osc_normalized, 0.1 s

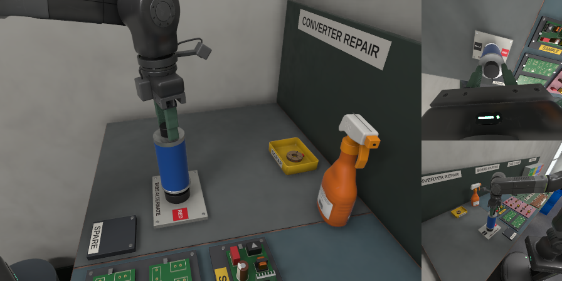R 516 -106 1136, 0 0 -100, -34 -94 0, 44. Base. Camera 212 -501 1434, 61 56 -56, 66 -75 -4

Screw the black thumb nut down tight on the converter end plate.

[0.000, 0.000, 0.000, 0.000, -0.003, 0.010, 0.21, 0.000, 0.000, 0.000]
